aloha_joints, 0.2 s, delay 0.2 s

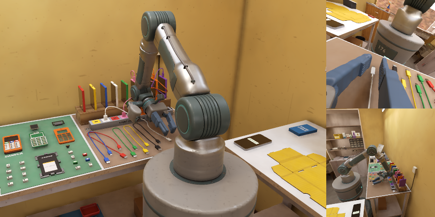R joints -16 54 99 -8 93 -9, 358 55 44, -84 -38 -38, -44 89 8, 24. Torso joints 171. Base. Camera -764 212 622, 91 -11 -39, -11 -99 3
[-0.273, 0.949, 1.735, -0.142, 1.630, -0.157, 0.27, 0.171, 0.000, 0.000, 0.000]

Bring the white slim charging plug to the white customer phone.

[-0.291, 0.958, 1.744, -0.173, 1.608, -0.165, 0.21, 0.171, 0.000, 0.000, 0.000]
